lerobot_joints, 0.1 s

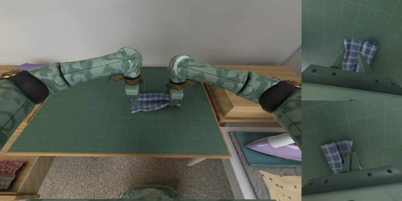R joints 84 26 -82 92 112 -111 12, 514 -104 838, -2 0 -100, -100 1 2, 2. L joints 89 22 -85 91 116 -111 14, 512 72 863, -2 0 -100, 100 -1 -2, 40. Torso joints 256. Base. Head 0 52. Camera 177 0 1284, 62 0 -78, 0 -100 0
{"right_j1.pos": 84.0, "right_j2.pos": 26.2, "right_j3.pos": -82.2, "right_j4.pos": 92.3, "right_j5.pos": 111.8, "right_j6.pos": -111.0, "right_j7.pos": 11.5, "right_grip.pos": 2, "left_j1.pos": 88.9, "left_j2.pos": 21.5, "left_j3.pos": -84.6, "left_j4.pos": 90.5, "left_j5.pos": 116.1, "left_j6.pos": -111.4, "left_j7.pos": 14.3, "left_grip.pos": 36, "t1.pos": 255.8, "forward.pos": 0.0, "left.pos": 0.0, "turn_left.pos": 0.0, "pan.pos": 0.1, "tilt.pos": 51.6}

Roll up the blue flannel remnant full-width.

{"right_j1.pos": 82.1, "right_j2.pos": 27.0, "right_j3.pos": -82.6, "right_j4.pos": 94.7, "right_j5.pos": 108.4, "right_j6.pos": -109.4, "right_j7.pos": 12.3, "right_grip.pos": 2, "left_j1.pos": 87.8, "left_j2.pos": 22.5, "left_j3.pos": -85.4, "left_j4.pos": 94.3, "left_j5.pos": 113.6, "left_j6.pos": -110.1, "left_j7.pos": 16.5, "left_grip.pos": 40, "t1.pos": 255.8, "forward.pos": 0.0, "left.pos": 0.0, "turn_left.pos": 0.0, "pan.pos": 0.1, "tilt.pos": 51.7}
